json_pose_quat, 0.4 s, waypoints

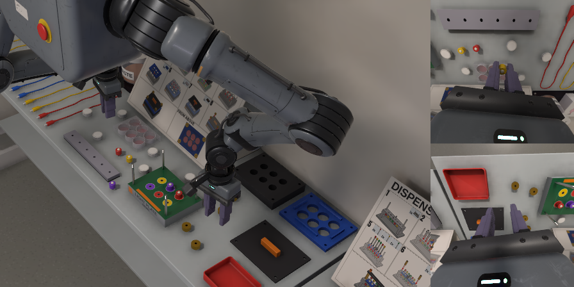R 205 -245 138, 0 0 -100, -17 99 0, 36. L 234 285 110, 0 1 -100, 17 98 1, 17. Base. Camera -609 -1149 1381, 51 58 -64, 77 -63 4
{"right": {"position": [0.205, -0.245, 0.138], "rotation": [0.000, 0.084, -0.996, 0.002], "gripper": 0.036}, "left": {"position": [0.234, 0.285, 0.110], "rotation": [0.000, -0.087, -0.996, -0.003], "gripper": 0.017}, "base": [0.000, 0.000, 0.000]}

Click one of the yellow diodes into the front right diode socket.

{"left": {"position": [0.218, 0.140, 0.109], "rotation": [-0.001, -0.088, -0.996, -0.001], "gripper": 0.000}}
